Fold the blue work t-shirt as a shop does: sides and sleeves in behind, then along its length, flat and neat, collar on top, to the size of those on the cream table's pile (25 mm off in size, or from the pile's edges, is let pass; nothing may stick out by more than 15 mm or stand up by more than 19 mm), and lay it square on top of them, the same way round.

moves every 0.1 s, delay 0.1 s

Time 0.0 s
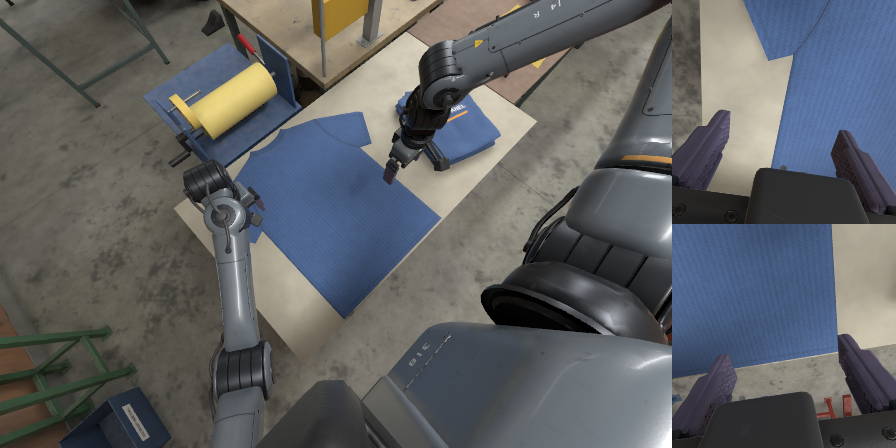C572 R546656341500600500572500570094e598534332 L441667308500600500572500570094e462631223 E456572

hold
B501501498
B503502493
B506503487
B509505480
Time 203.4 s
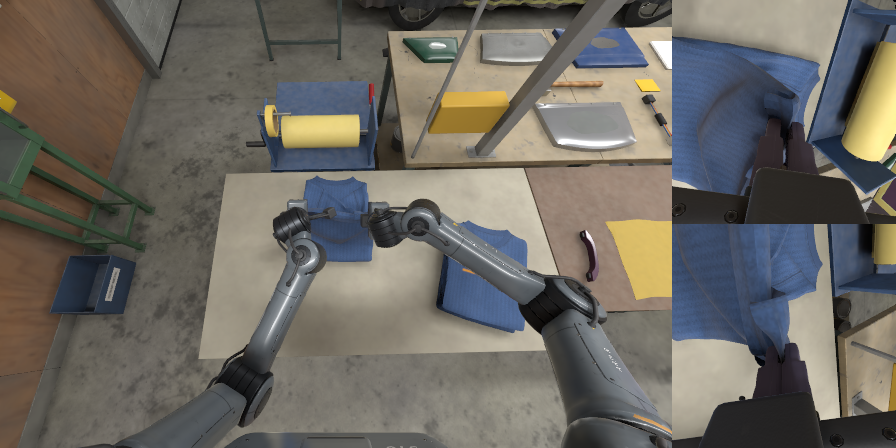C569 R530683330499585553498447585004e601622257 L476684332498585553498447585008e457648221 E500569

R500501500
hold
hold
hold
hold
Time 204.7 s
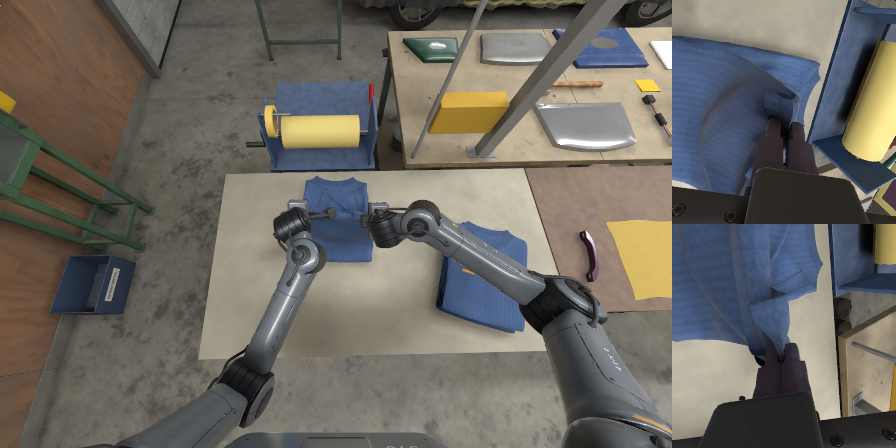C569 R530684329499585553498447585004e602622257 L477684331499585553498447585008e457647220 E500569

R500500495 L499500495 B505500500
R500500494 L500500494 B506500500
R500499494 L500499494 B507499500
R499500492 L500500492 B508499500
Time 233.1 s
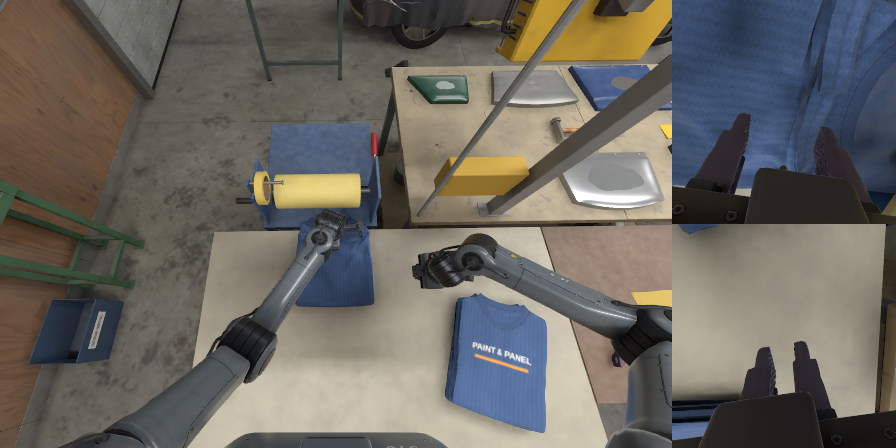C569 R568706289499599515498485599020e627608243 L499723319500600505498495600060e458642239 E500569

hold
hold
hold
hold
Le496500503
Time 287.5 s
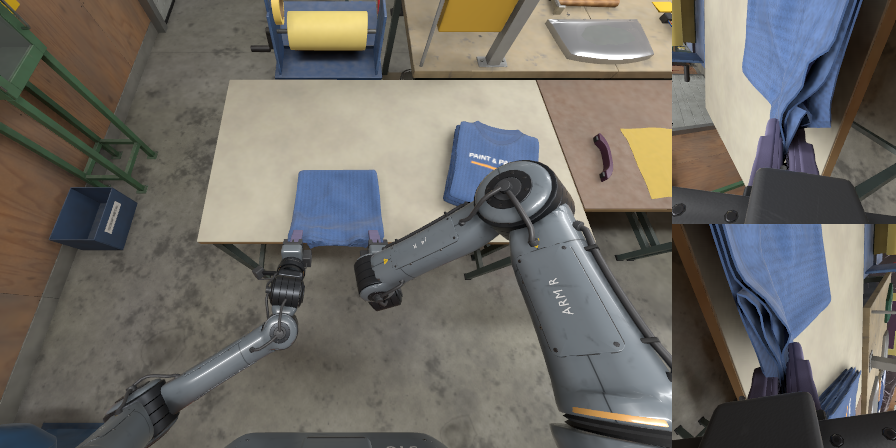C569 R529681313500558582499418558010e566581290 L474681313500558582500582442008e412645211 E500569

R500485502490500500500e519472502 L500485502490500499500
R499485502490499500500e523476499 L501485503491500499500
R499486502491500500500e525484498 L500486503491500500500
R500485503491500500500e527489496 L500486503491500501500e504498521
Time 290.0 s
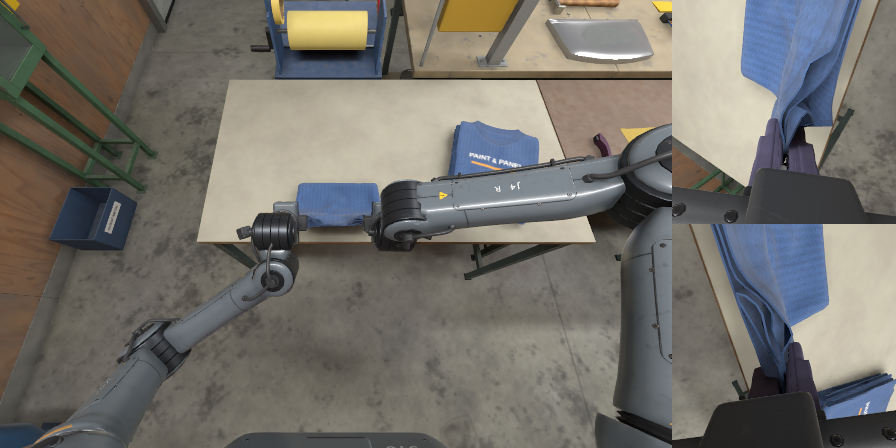C569 R529660317500587550499450587010e592560286 L474660317500587550500550413008e415640238 E500569

R500491500e499489500 L500491500e500490501
R500486500e499485500 L500486501e500485500
R500481500e500482500 L500481500e500481501
R500477500e500478500 L500477500e498478502
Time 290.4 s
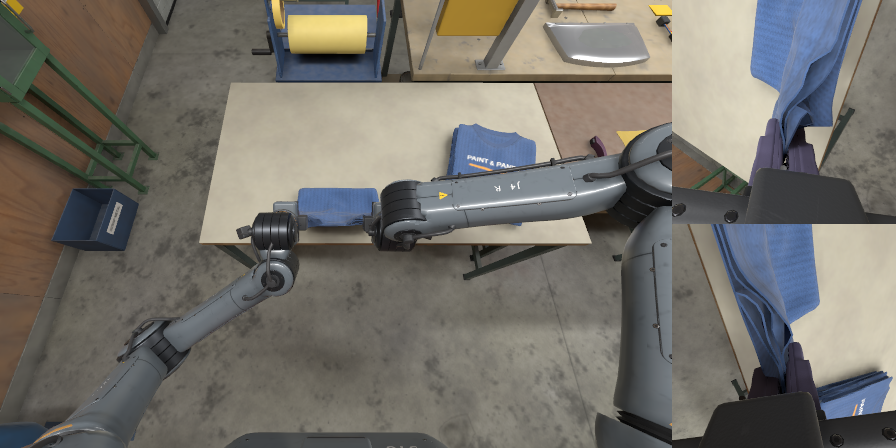C569 R529660317500587550499450587010e591561286 L474660318500587550500550413008e415641238 E500569

R500475500e501477500 L500475500e497477504
R500477500e500479500 L500477500e498478502
R500478500e500479500 L500478500e499479501
R500481500e500480500 L500481500e500480499
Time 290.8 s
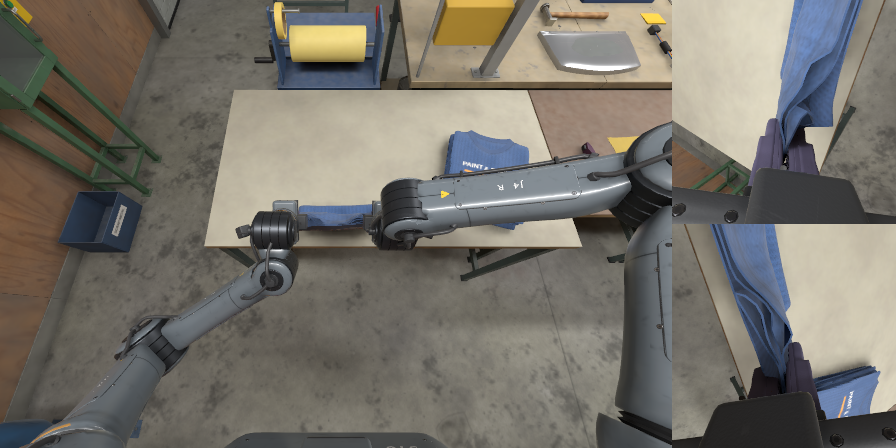C569 R529659317500587550499450587010e592560286 L474659318500587550500550413008e414640240 E500569

R500481500e500480500 L500480500e500480499
R500480500e500480500 L500479500e500480500
R500480500e500480500 L500480500e500480500
R500480500e500480500 L500480500e500480500
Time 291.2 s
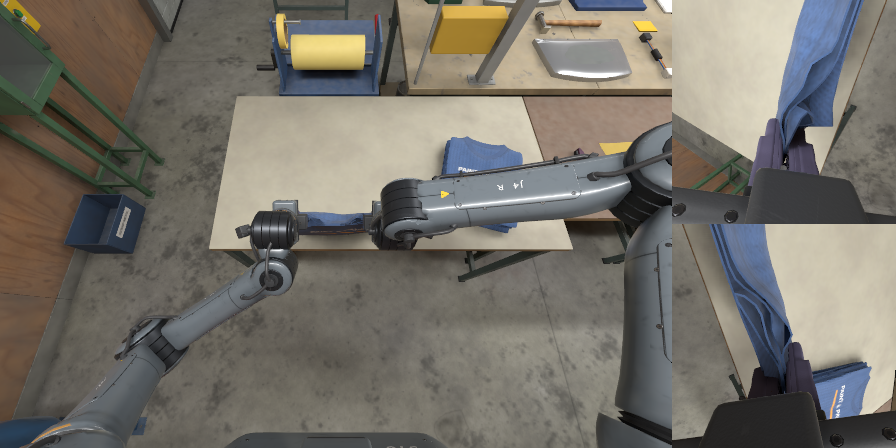C569 R529659317500587550499450587010e592560286 L474658318500587550500550413008e414640239 E500569

R501479500e500480500 L500480500e499479501
R500480500e500480500 L499481500e500480500
R500481500e499480500 L500481500e500480499
R500481500e499480500 L500480500e500480500
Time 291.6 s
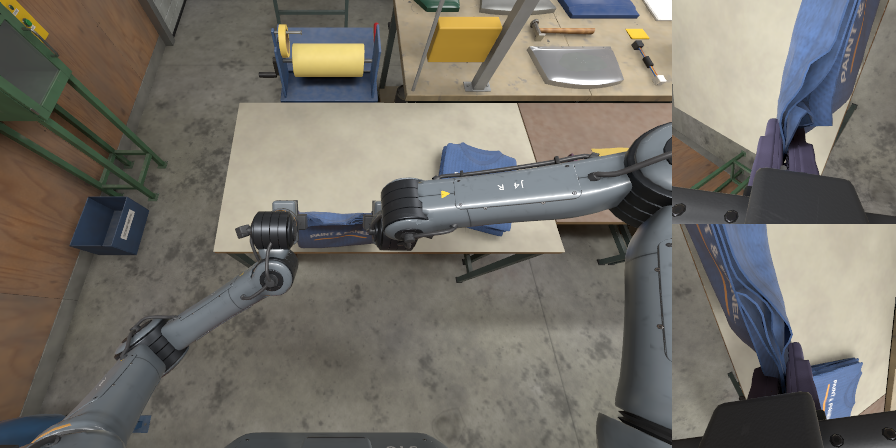C569 R529659317500587550499450587010e592560286 L474659317500587550500550413008e414640239 E500569

R500480500e500481500 L500480500e500480500
R500479500e500480500 L500480500e500480500
R500480500e500480500 L500480500e500480500
R500480500e500480500 L500480500e500480500
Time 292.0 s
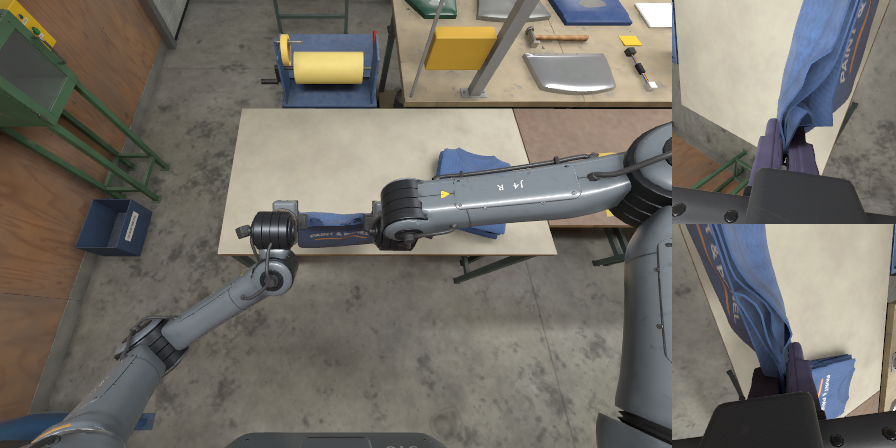C569 R529659317500587550499450587010e592560286 L474659317500587550500550413008e414640239 E500569

R500480500e500480500 L500479500e500480500
R500481500e500481500 L500481500e500480499
R500485500e499483501 L500486500e503482496
R500491500e499488501 L500491500e503488496
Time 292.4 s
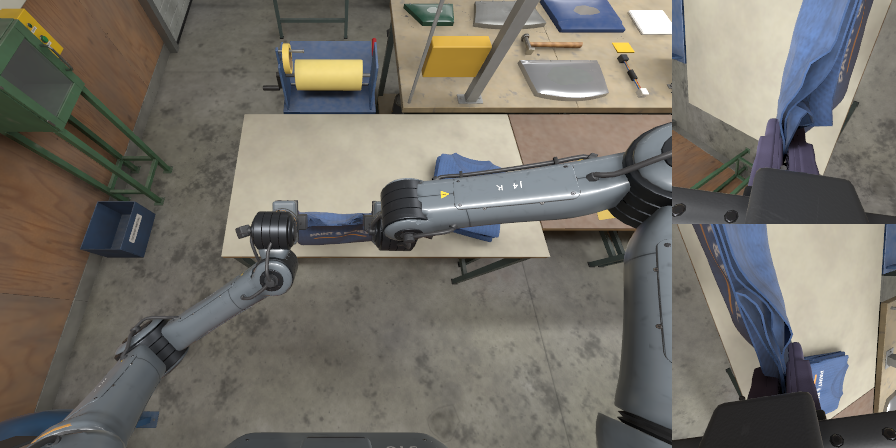C569 R529659317500587550499450587010e592560286 L474659318500587550500550413008e414640239 E500569

L500496500
R500499500
hold
R500498500
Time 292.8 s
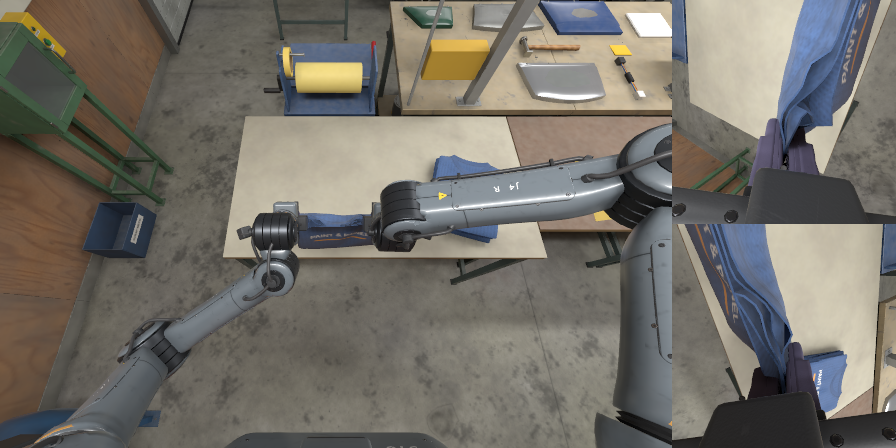C569 R529661317500587550499450587010e591560286 L474660317500587550500550413008e415640238 E500569

hold
hold
hold
hold
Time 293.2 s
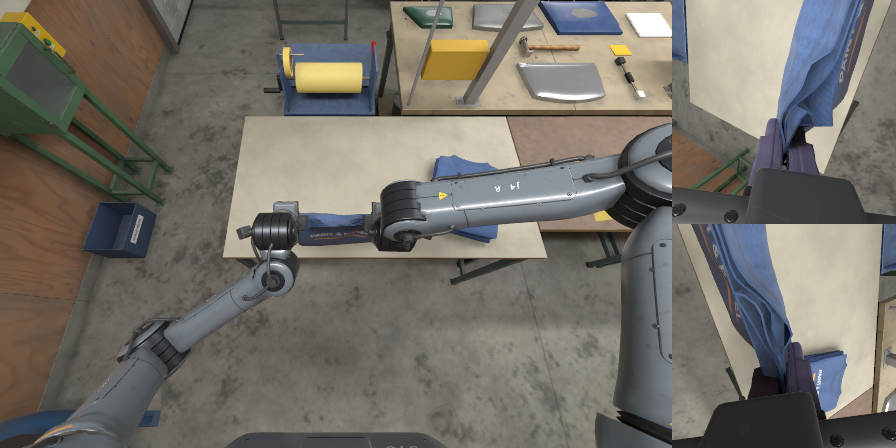C569 R529660317500587550499450587010e591560286 L474660318500587550500550413008e415640238 E500569

hold
hold
hold
hold
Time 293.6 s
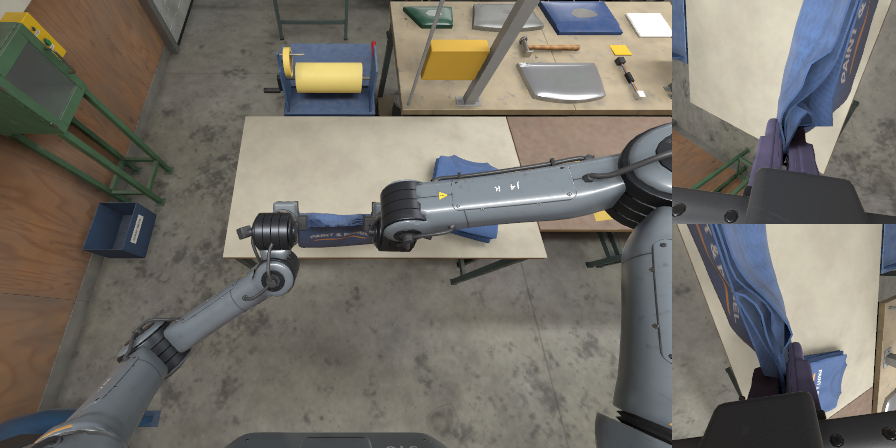C569 R529660317500587550499450587010e591560286 L474660318500587550500550413008e415640238 E500569

hold
B501499499
B503493496
B506483492
B510473487
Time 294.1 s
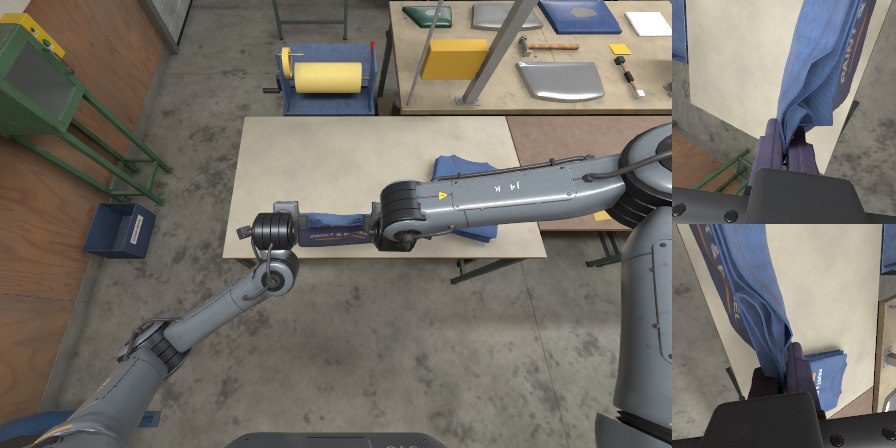C569 R528660317500587550499450587010e592560286 L474660317500587550500550413008e415640238 E500569

B513465483
B516457479
B518450475
B520445472
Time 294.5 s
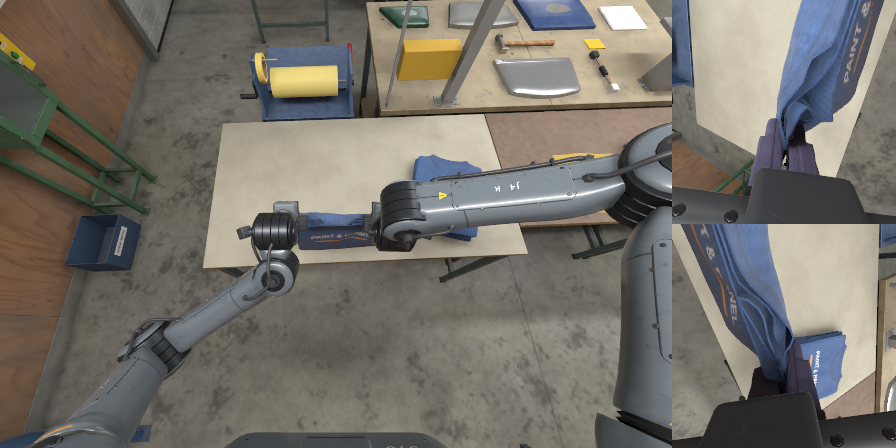C569 R528660317500587550499450587010e592560286 L474660317500587550500550413008e415640238 E500569

B521441471
B521439470
B521438469
B521439469
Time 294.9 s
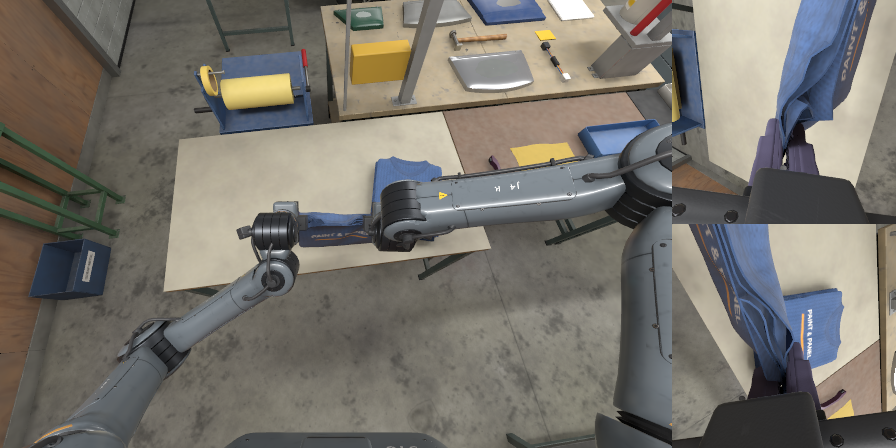C569 R529660317500587550499450587010e591560286 L474660318500587550501550413008e415640238 E500569

B521441471
B520445473
B518450475
B515457478
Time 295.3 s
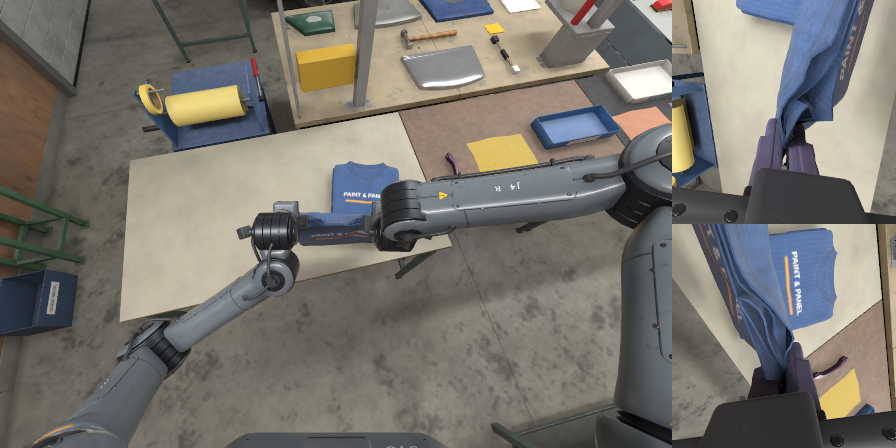C569 R529660317500587550499450587010e591560286 L474660318500587550501550413008e415640238 E500569

B513465483
B510474487
R499500500500501500500 B506483491
B503493496
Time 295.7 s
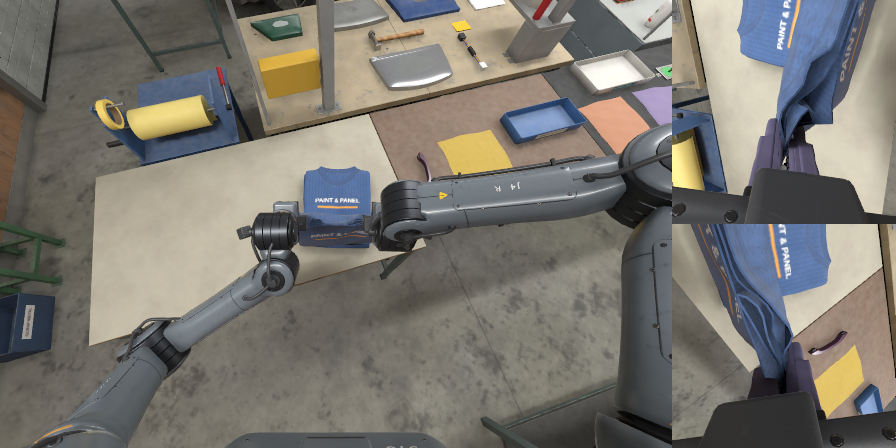C569 R529660317500587550499450587010e591560286 L474660318500587550501550413008e415640238 E500569

hold
hold
hold
hold
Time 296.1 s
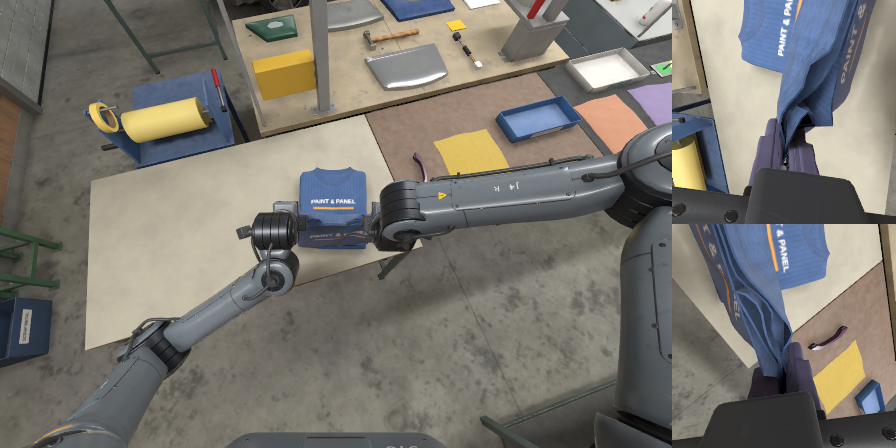C569 R529660317500587550500450587010e591560286 L474660318500587550501550413008e415640238 E500569

hold
hold
hold
hold
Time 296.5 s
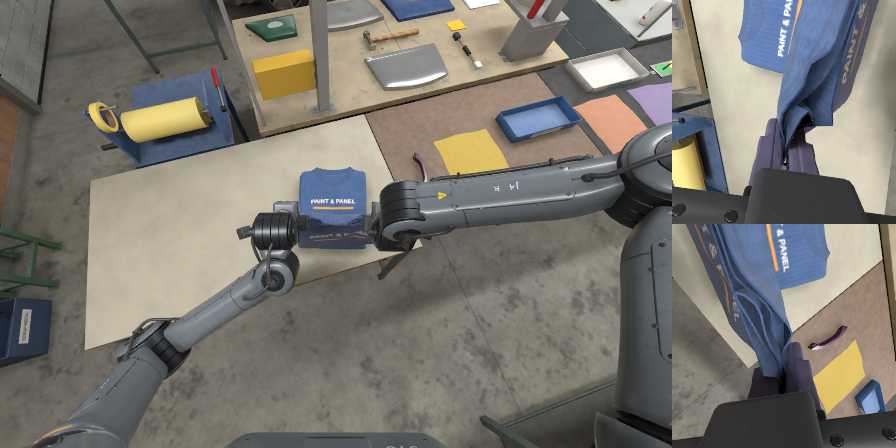C569 R529660317501587550500450587010e591560286 L474660318500587550501550413008e415640238 E500569

hold
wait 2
R500500500
R500503500e500503500 L500503500e500503500
R500510500e500510500 L500510500e500510500
